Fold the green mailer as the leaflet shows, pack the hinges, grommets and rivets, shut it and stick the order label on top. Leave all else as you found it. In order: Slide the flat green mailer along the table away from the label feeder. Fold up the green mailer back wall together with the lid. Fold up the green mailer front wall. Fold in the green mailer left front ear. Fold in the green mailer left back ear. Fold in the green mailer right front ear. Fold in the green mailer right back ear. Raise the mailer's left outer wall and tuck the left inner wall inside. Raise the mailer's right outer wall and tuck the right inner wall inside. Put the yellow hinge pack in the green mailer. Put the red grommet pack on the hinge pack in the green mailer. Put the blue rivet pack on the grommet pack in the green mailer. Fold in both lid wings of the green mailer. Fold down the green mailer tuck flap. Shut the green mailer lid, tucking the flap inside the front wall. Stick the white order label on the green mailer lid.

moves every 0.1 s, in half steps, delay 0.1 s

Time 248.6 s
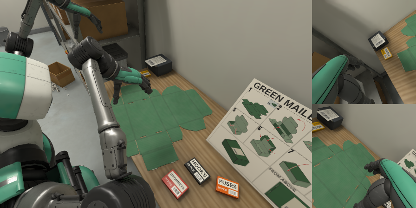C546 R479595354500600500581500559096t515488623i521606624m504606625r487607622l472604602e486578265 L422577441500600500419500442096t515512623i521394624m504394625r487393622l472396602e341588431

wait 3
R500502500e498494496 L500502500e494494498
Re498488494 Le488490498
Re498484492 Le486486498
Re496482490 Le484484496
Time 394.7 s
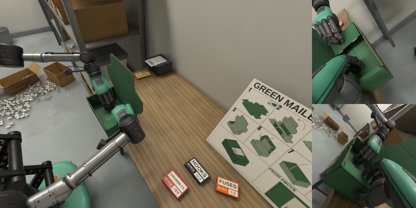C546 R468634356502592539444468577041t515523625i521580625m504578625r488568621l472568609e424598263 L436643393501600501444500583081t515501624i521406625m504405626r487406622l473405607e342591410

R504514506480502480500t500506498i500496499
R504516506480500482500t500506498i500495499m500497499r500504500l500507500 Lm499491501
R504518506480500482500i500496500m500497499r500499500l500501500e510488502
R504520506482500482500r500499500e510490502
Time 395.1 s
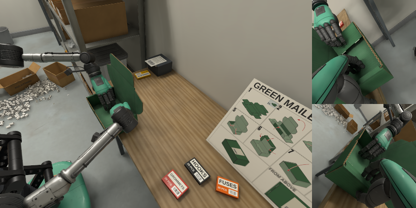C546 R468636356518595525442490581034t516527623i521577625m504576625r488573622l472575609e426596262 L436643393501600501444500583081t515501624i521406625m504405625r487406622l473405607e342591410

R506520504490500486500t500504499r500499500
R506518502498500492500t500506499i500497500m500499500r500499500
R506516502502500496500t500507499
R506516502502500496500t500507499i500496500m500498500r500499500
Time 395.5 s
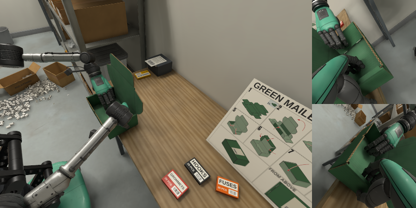C546 R469639357526595519442500581031t516529623i521576625m504574624r488571621l472574609e426596262 L436644393501600501444500583081t515501624i521406625m504405625r487406622l473405607e342591410

R506518500504500496500t501508498i500496499r500499500l500499500
R506516502t501509498i500495499m500497500r500499500l500498500
R506514502502500500500t501510498i500495499r500498500
R504510502t501510498i500495500m500497500
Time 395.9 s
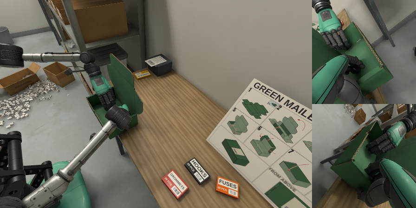C546 R470641356529593521442500581025t516532623i521572624m504571624r488570621l472573609e425597261 L436644393501600501444500583081t515501624i521406625m504405625r487406622l473405607e342591410

R504508500t501511498i500495500r500498500l500499500
Rt501512496i500493499m500496499r500498500l500498500
R504508500t501513496i500492499
R504508500t502514495i500491498m500495498r500498499l500498500
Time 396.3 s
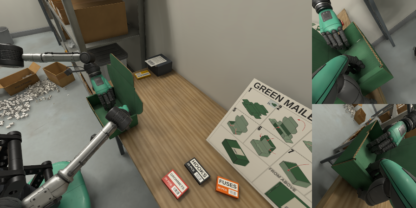C546 R470641356530593521442500581023t515534623i521572625m504571625r488568622l472571609e425597260 L436644393501600501444500583081t515501624i521406625m504405625r487406622l473405607e342591410

R504506500t502515495i500490498r500497499
R506506498t502516495m501495499 Lm499492501
Rt502517494i500490498m501495499r500498500
hold
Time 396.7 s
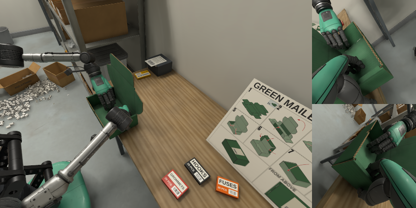C546 R470641356529593521442500581021t516535623i521571625m504570624r488567621l472570609e425597260 L436644393501600501444500583081t515501624i521406625m504405625r487406622l473405607e342591410

R506506498t502519493i500488497m500493498r500497499l500499500
Lm499492501
R506504496t502520492i499487497
Rt503521492i499486497m500492498
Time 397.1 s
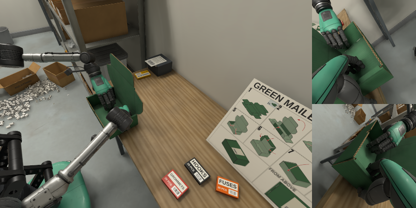C546 R470641356529593521442500581020t516536623i521571625m504570624r488567621l472569609e425597260 L436644393501600501444500583081t515501624i521406625m504405625r487406622l473405607e342591410

R506504496
R508504496t503522490i500484496m500491497 Lm499493501
Rt503524490i500483496m500490497r500496499l500499500
hold
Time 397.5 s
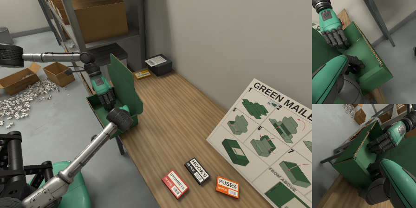C546 R471641355529593521441500581019t516537623i521571625m504570625r488567621l472569609e425597260 L436644393501600501444500583081t515501624i521406625m504404625r487406622l473405607e342591410

hold
R504502498i499485496m501491497r501496499l500498500 Lm499494502
hold
Rt503520491i500487496m501492497r500496499l500498500
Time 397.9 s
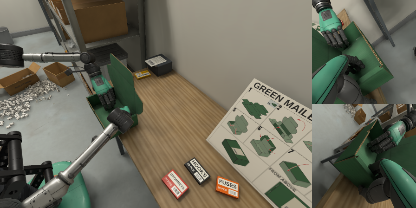C546 R471641355529593521442500581007t516542622i520564624m504564623r488564620l472567609e425597260 L436644392501600501444500583080t515501624i521406625m504406625r487406622l473405607e342591410

Rt502517493i500491497m500493498l501498500
Rt503518492i500491497r500497499
R500500504502500498500t503516493i499492498
R500502502506500490500t502514494i500493498l500499500
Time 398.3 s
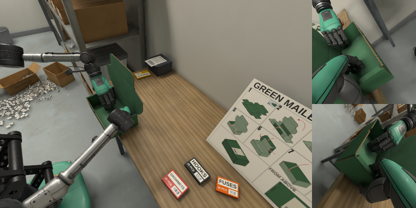C546 R472641354529593521442500581004t516543622i521562624m504562623r488563620l473565609e425597259 L436644392501600501444500583080t515501624i521406625m504406625r487406622l473405607e342591410

R498502500514500482500t502512496i500494499r500498500
R498504498520500476500t502511497i500495499m500496499
R500506498522500472500l500499500
R500508498522498470500t502511496m500495498l500498500
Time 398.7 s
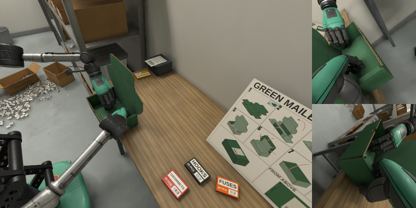C546 R471641354545584532442500581005t516542623i521562624m504562624r488563621l473564609e420600252 L436644392501600501444500583081t515501624i521406625m504405625r487406622l473405607e342591410

R500508498522500470500m500494498r500497499
R502510500518500476500t501510496 Lm499493502
R502510502512500482500l500499500
R504510502508500490500
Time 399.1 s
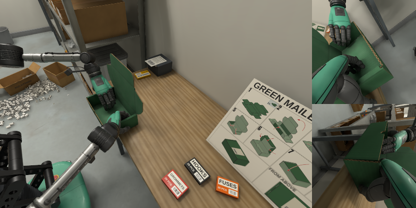C546 R471642354557571541441500581005t516542623i521562624m504562624r487562621l472562609e416602246 L436644392501600501444500583081t515501624i521406625m504405625r487406622l473405607e342591410

R504514502504500494500 Lm499493502
R504518502
R504522502
R504524502
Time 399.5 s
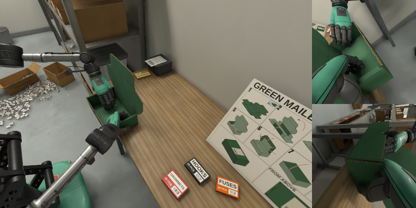C546 R471642354559568542442500581005t516541623i521561624m504561624r487562620l472562609e414602245 L436643393501600501444500583081t515501624i521406625m504405625r487406622l473405607e342591410

R504528504502500496500t501514495m500497500r500500501
Lm500494502
hold
R504526502502498496500m501497499r500498500
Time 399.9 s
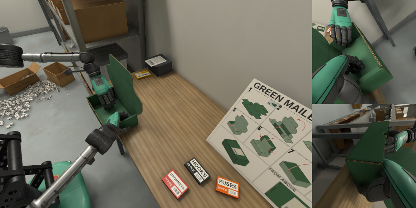C546 R471642354559569542442500582005t515541623i521561624m504562625r487562621l472562609e414602246 L436643392501600501443500582081t515501624i521406625m503405626r487406622l473405607e342591410

Lm500494501
hold
Rr500497499 Lm500494501
hold
Lm501494501
Rt502513495 L500518500
Rt502511496i500497499m500498499r501498499 L500492500
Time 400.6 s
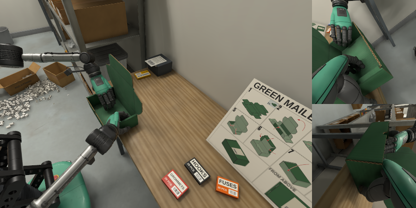C546 R471642354559569542442500582005t515541623i521561624m504561625r487561621l472562609e414602246 L436643392501600501443500582081t515501624i521406625m504405625r487406622l473405607e342591410

Rt502510496 L500460500
R504522502t502509496i500498499 L506424502m501500500
R504516502t501508497i500498500r500499500 L504408506502498502500m500505499
R504514502m500499500 L494416518500486500500
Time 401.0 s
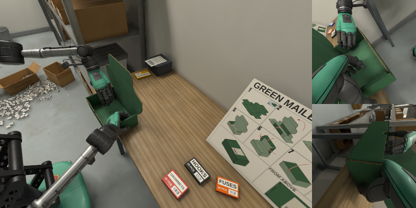C546 R471642354559569542442500581006t515541623i521561624m504562625r488562621l472562609e414602245 L436630393499600503443497582082t515501624i521406625m505402626r487406622l473405607e342587413

R504510502i500498500 L486436530498474496500m499504499e462482532
R504506502t501507498 L480462540496468494500
R506504502m500498499 L478480544496466494500
R516504508 L478488544496466496500
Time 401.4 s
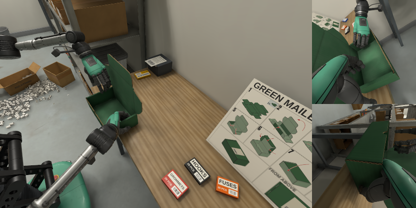C546 R472642355559568543441500581006t515541623i521562624m504562625r488562622l473562609e414602245 L432620400502600501427501568080t515501624i521406625m504406625r487406622l473405607e333585419

R528504514502502498500l500499500 L478488542496466496500
R538504518502502498500 L478488540496464494500
R544504522502502498500 L478488542498464494500
R548504525502502498500 L478488542498466494500
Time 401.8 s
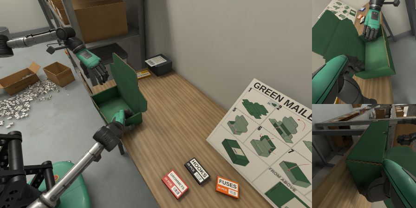C546 R479642358560568542442500582006t515541623i521562624m504562625r488562622l473562610e417602251 L427617409506600499412505547080t515501624i521406625m504406625r487406622l473405607e321585423

R548506525502504498500 L478488542496466494500
R550506525r500498499 L478488540496466494500
R548506525500502498500 L478488540498466494500
R546506522 L478490540498468494500
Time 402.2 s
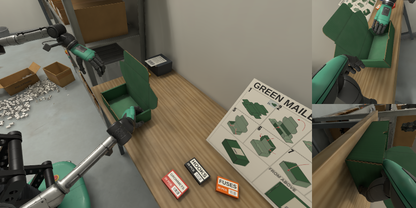C546 R487642362561568541444500583006t515541623i521562624m504562625r488562622l473562610e420601258 L423615417510599499404510526080t515501624i521406625m504406625r487406622l473405607e314584424

R540506520502502498500 L480492536498470496500
R532506516 L486492528498476496500
R526506512502502498500r500499500 L490494520498482498500
R516504506 L494496512
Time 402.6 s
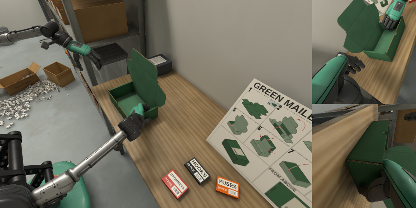C546 R495642366561568541445500583006t515541623i521562624m504562625r488562621l473562610e423599267 L419613424514599499401514506080t515501624i521406625m504406625r487406622l473405607e306582425

L500498504500496500500
Rt500508497r500498499
hold
L500502500
R502506502
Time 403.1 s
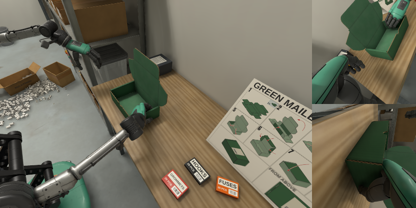C546 R496642367561568540445500584006t515541623i521562624m504562625r487562621l473562610e424599268 L419612425514599500401514502080t515501624i521406625m504406625r487406622l473405607e305581425

L500502500
L500502500
Rt499507498 L500502500
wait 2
R502500500500500500500t500508497i500497499m500498500
hold
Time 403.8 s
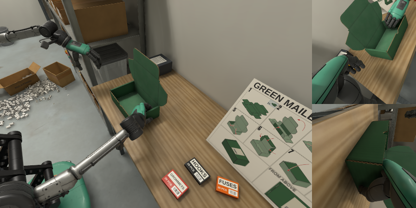C546 R496642367561568540445500584006t515541623i521562624m504562625r487562621l473562610e424599268 L418613425514599500401514503080t515501624i521406625m504406625r487406622l473405607e304581425

hold
hold
hold
R500502500t500506498i500498499r500499500
R500504500502500498500t500502500i500499500m500499500
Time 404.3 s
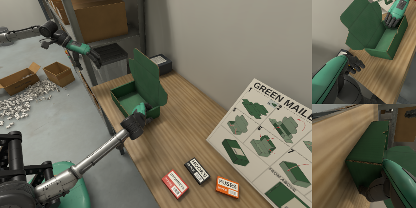C546 R496642367561568540445500584006t515541623i521562624m504562625r487562621l473562610e424598269 L418613425514599500401514503080t515501624i521406625m504406625r487406622l473405607e304581425

R502504500502500496500t500499500i500501500m500501500r500501500l500501500
R502504500t500499500i500502500m500502500r500502500l500502500
Rt500498500i500502500m500503500r500503500l500503500
Rt500498500i500503500m500503500r500503500l500503500
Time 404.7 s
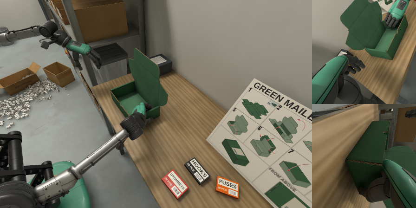C546 R496641367562567540445500584009t515539624i521563624m504563625r487563622l473563610e424599269 L418613425514599500401514503080t515501624i521406625m504406625r487406622l473405607e304581425

Rt500491500i500507500m500506500r500506500l500508500
Rt500484501i500512501m500510500r500510500l500510500
Rt500485501i500509501m500507500r500507500l500509500
Ri500504501
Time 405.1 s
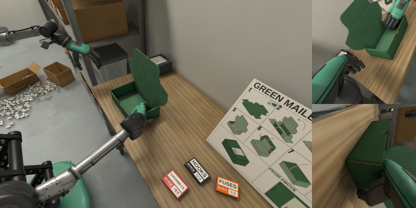C546 R496641367562567540445500584030t515528624i521573625m504572625r487572622l473572610e424599269 L418613425514599500401514503080t515501624i521406625m504406625r487406622l473405607e304581425

Rt500495500i500499500
hold
hold
hold
hold
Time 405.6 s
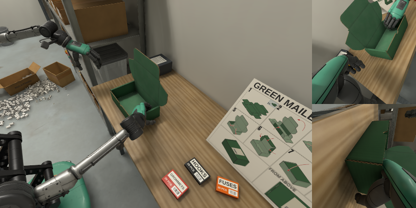C546 R496641367562567540445500584038t515521624i521573625m504573625r487573622l473575610e424599269 L418613425514599500401514503080t515501624i521406625m504406625r487406622l473405607e304581425

R500502500
R500496500500500500500
R502476500496502508500
R504450502492504516500
R504428502488506522500
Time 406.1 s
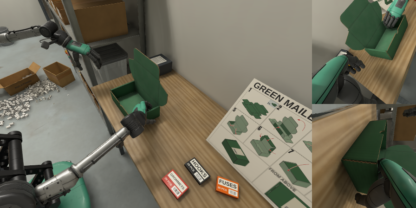C546 R496638367559571538446500584038t515521624i521573625m504573625r487573622l473575610e425598268 L419613425514599500401514503080t515501624i521406625m504406625r487406622l473405607e304581425

R502424500486508526500
R502430490486512528500
R500440480488516526500
R500454472492520522500
